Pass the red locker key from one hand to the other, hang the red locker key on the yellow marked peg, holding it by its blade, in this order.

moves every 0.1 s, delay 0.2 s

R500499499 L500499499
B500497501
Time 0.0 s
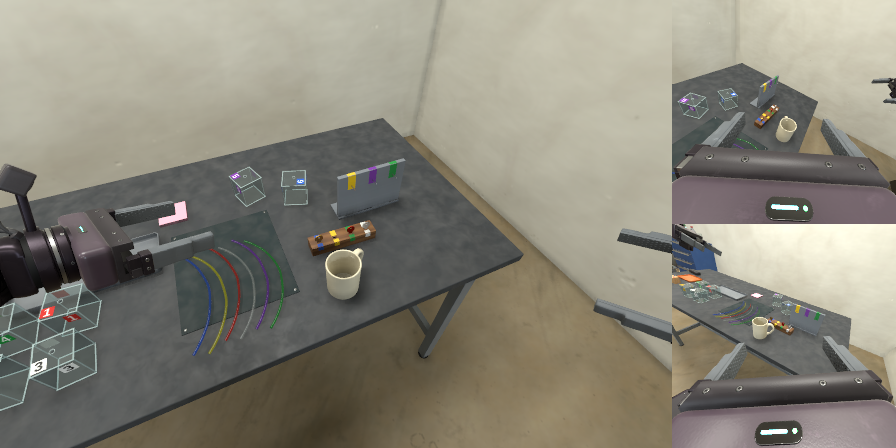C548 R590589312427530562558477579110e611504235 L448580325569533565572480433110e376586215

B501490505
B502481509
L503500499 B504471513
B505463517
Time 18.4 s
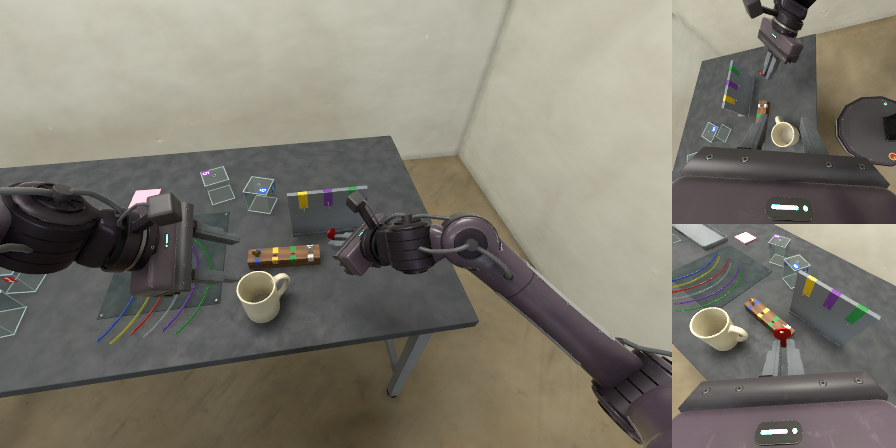C548 R496627354453567558568486572008e591608276 L460594319555575538513537408046e369559244

R488510515495517502500
R487511515495517502500
R487511515496517501500 L501500499
R488511515496517501500
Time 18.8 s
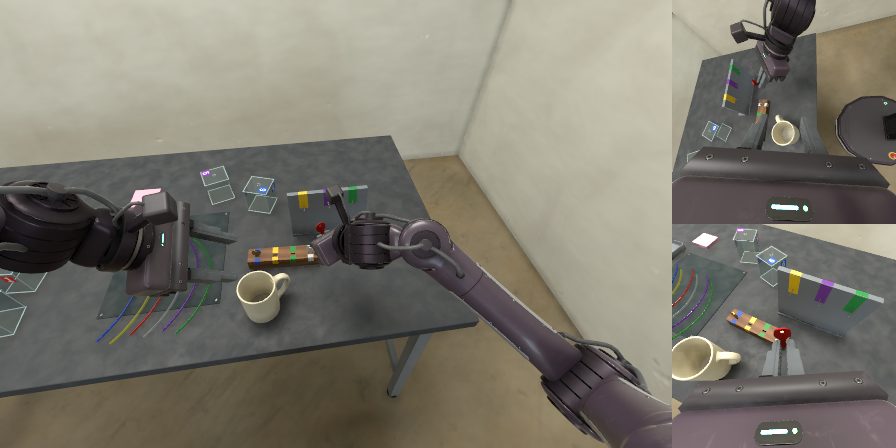C548 R490632361465570563583492555008e582611279 L460594319555575538513537408046e369559244

R488511516495517501500
R488512517496516501500
R488512517496515501500
R490512518497513501500
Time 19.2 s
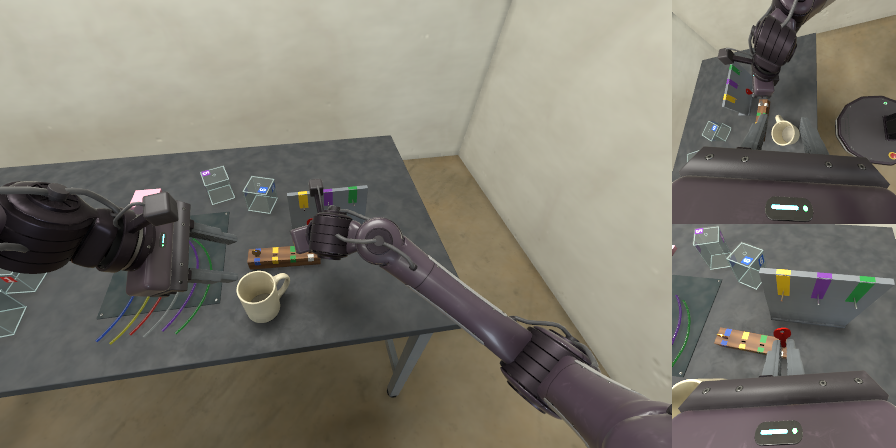C548 R484637368481574564595497532008e570612285 L460594319555575538513537408046e369559244

R493512519498508501500
R497510518499504501500
R499507513
R500503507
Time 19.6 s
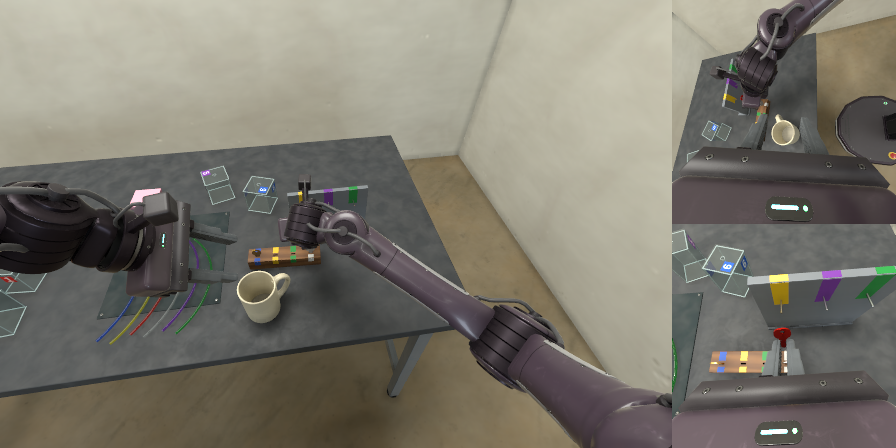C548 R480643377491577563599498516008e560608292 L460594319555575538513537408046e370559244

hold
hold
R501500498
hold
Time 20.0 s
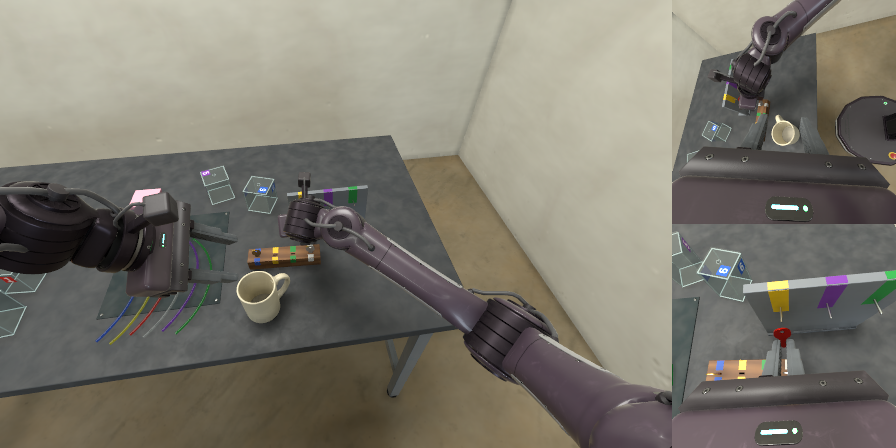C548 R480645380491577563599499515008e558607294 L460594319555575538513537408046e369559244

hold
hold
L501499499
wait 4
R502499500 L503500499
hold
hold
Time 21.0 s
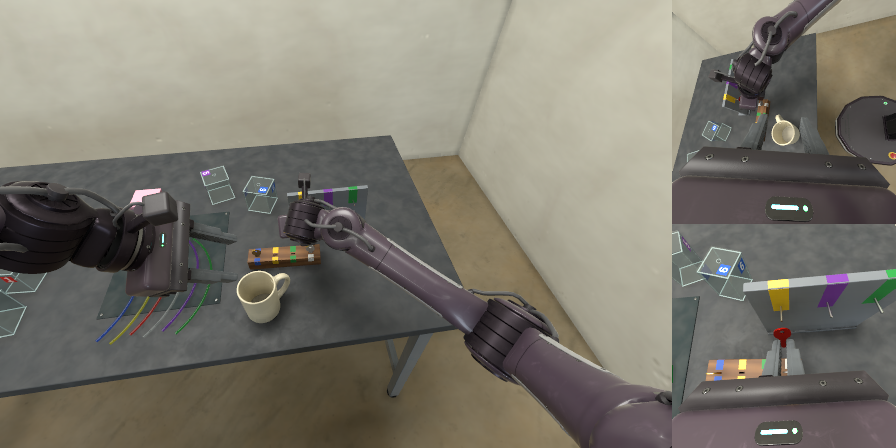C548 R480645380491577563599499515008e558607294 L460594319555575538513537408046e369559244

hold
R501499502
R501499505
R500499507
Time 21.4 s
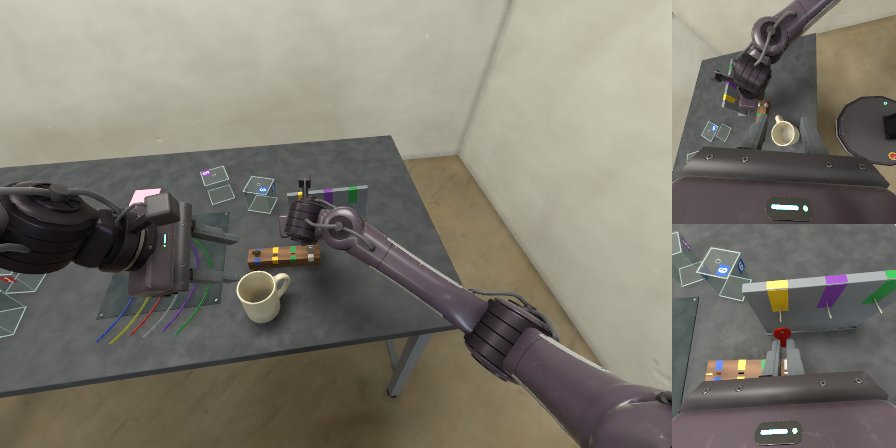C548 R480645380491577563599499515008e558607294 L461594319555575538513537408046e370559244

R500500507
R499500507
R500500506
R500500506
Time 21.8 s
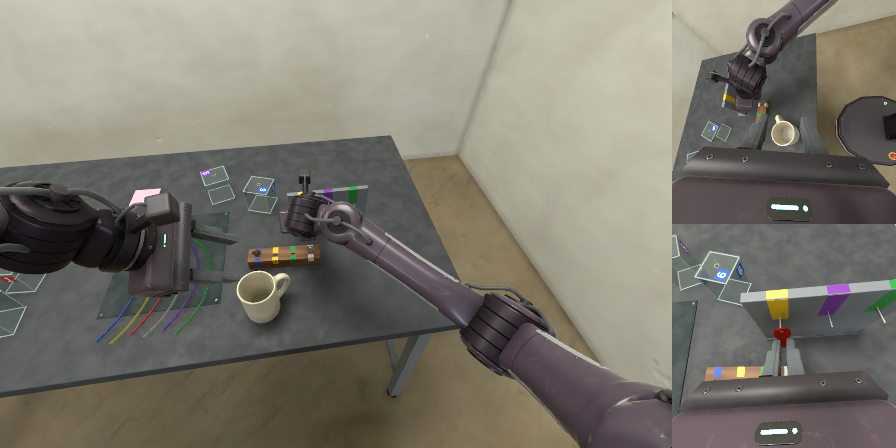C548 R480645384491577563599499515008e557606295 L461594319555575538513537408046e370559244

R500501506
hold
hold
hold
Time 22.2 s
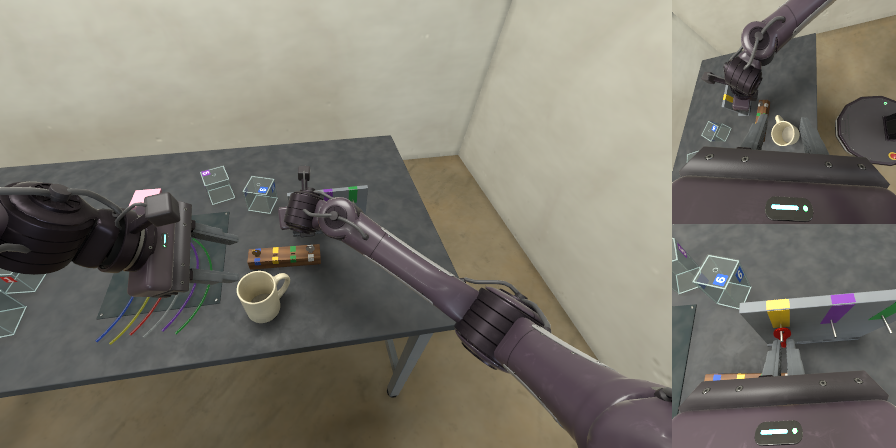C548 R479646387491577563599499515008e555604297 L461594319555575538513537408046e370559244

R502499499500500500533
hold
hold
hold
hold
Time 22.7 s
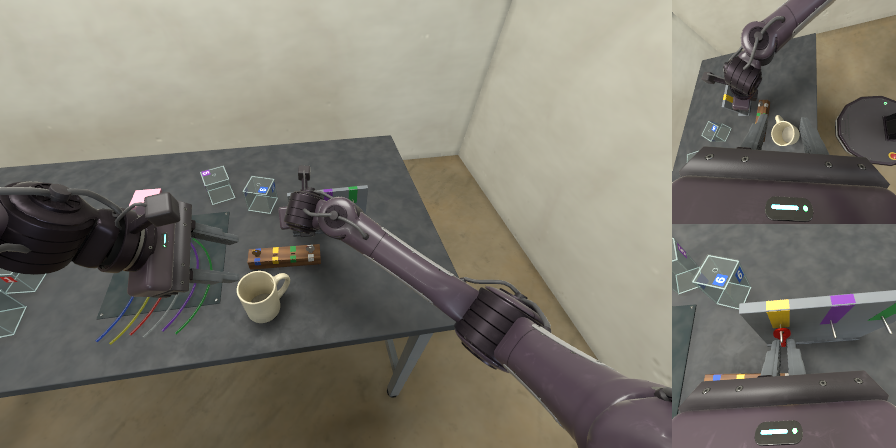C548 R479646387491577563599499515017e555604297 L461594319555575538513537408046e370559244

hold
R501497497
R501492493
R503486488
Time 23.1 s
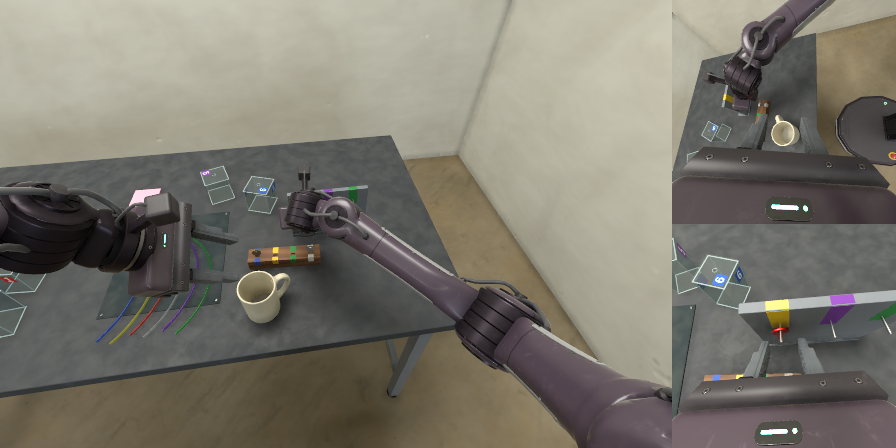C548 R479645386491577563599499515041e555604296 L461594319555575538513537408046e370559244

R504480484e503508492
R504474479
R504469474
R504467473
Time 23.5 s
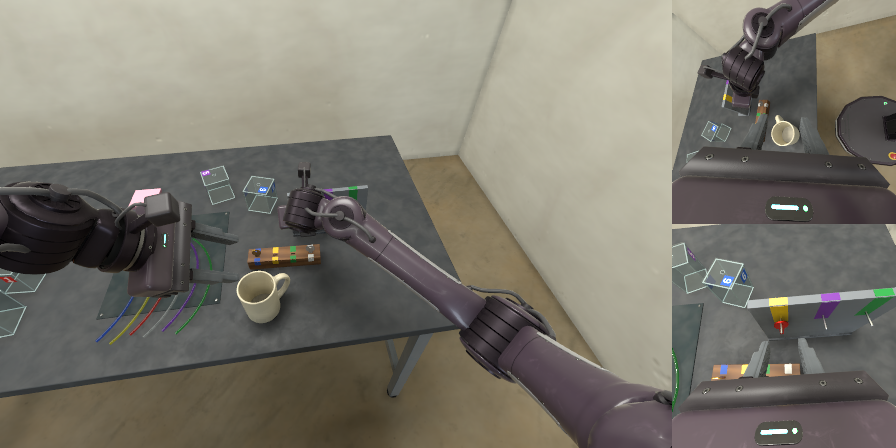C548 R480639381491577563599499515041e557606294 L461594319555575538513537408046e370559244

R504470475
R504474479
R503480483
R502487489
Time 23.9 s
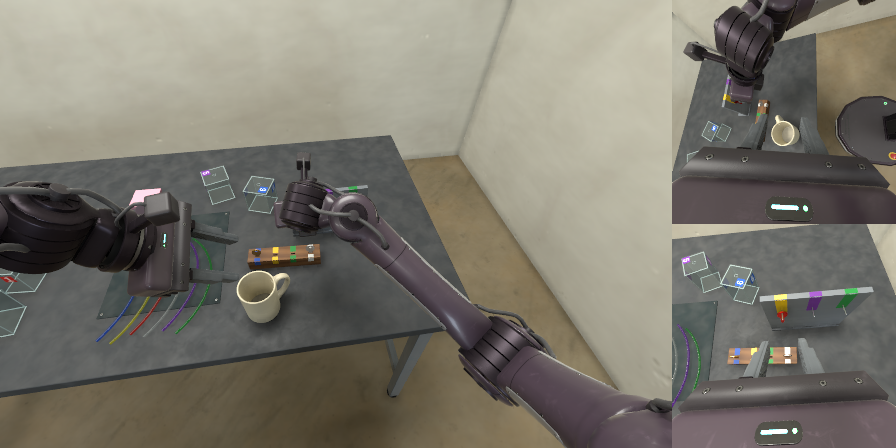C548 R481625370491577563599499515041e556611289 L461594319555575538513537408046e370559245

hold
R501498499
hold
hold
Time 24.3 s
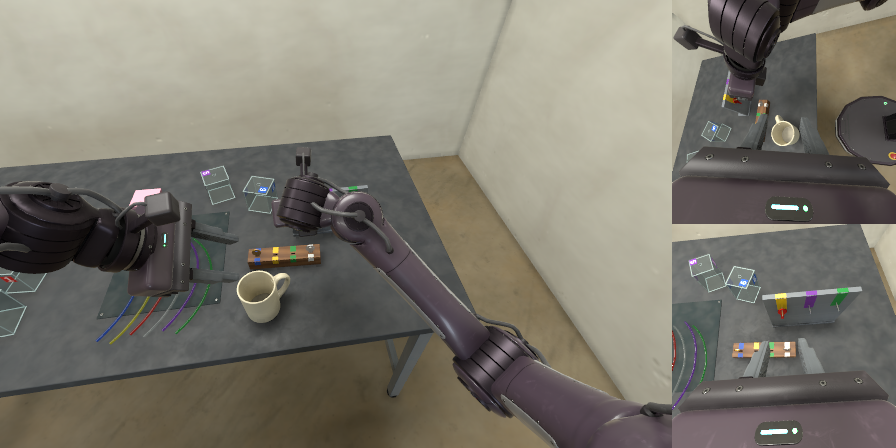C548 R482621366491577563599499515041e554613286 L461594319555575538513537408046e370559245

hold
hold
hold
hold
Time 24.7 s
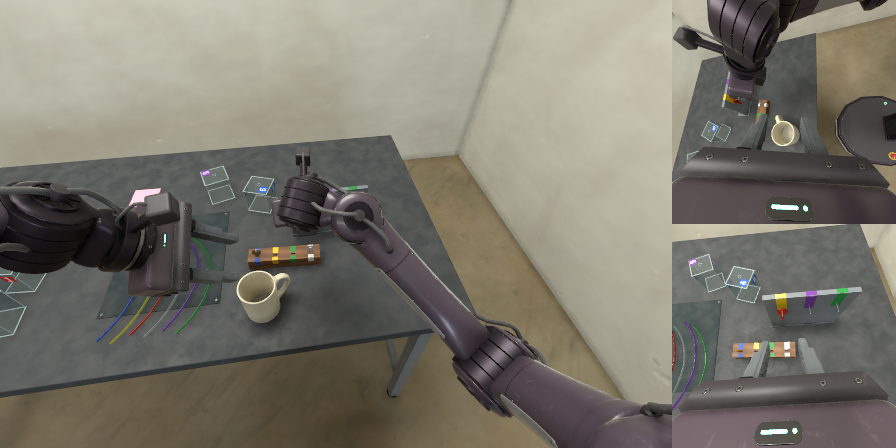C548 R482621366491577563599499515041e554613286 L461594319555575538513537408046e370559245

hold
hold
hold
hold
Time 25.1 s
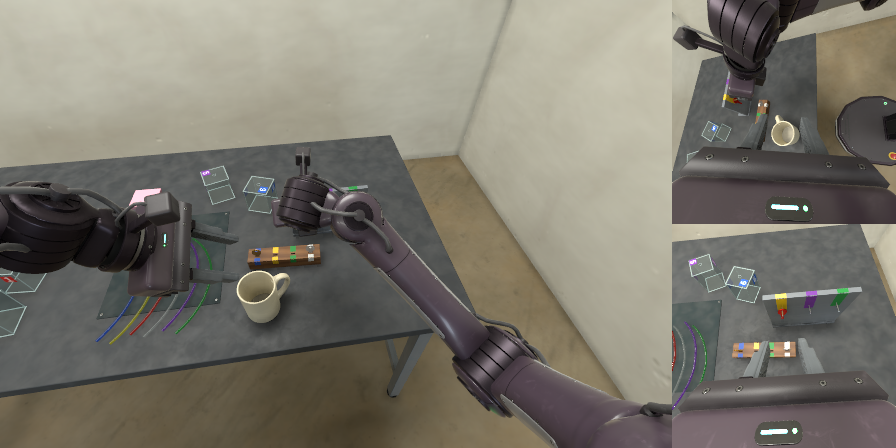C548 R482621366491577563599499515041e554613286 L461594319555575538513537408046e370559245

done
